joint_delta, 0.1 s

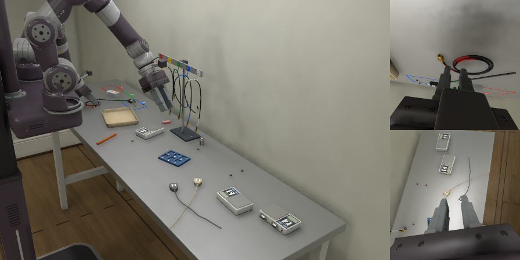R joints 14 -15 47 111 118 -33 109, 358 -373 314, 19 -54 -82, -95 -33 0, 27. L joints 52 57 39 66 99 28 33, 439 508 28, 58 -1 -81, 1 100 0, 20. Torso joints 846. Base. Camera -318 -1441 819, 54 72 -43, 81 -59 3

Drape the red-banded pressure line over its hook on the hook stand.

L500502498499495499499500 B500500500
